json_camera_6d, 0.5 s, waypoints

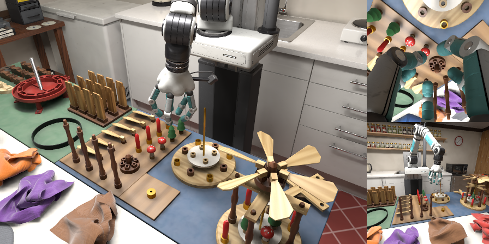R -28 -27 867, -8 77 63, -78 35 -52, 47, tips 0 -16 147, 31 -10 146, 23 31 147, -23 32 147, -25 -8 147. Base. Camera 1509, -2 -82 -57
{"arm": {"position": [-0.028, -0.027, 0.867], "rotation": [0.624, 0.532, -0.572, -0.777, 0.353, -0.521], "gripper": 0.047, "thumb": [0.000, -0.016, 0.147], "index": [0.031, -0.010, 0.146], "middle": [0.023, 0.031, 0.147], "ring": [-0.023, 0.032, 0.147], "little": [-0.025, -0.008, 0.147]}, "base": [0.000, 0.000, 0.000]}

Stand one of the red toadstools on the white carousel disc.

{"arm": {"position": [-0.061, 0.005, 0.896], "rotation": [0.022, 0.650, -0.760, -0.993, -0.073, -0.091], "gripper": 0.047, "thumb": [0.000, -0.016, 0.146], "index": [0.031, -0.010, 0.146], "middle": [0.023, 0.032, 0.147], "ring": [-0.023, 0.032, 0.147], "little": [-0.025, -0.008, 0.147]}, "base": [0.000, 0.000, 0.000]}
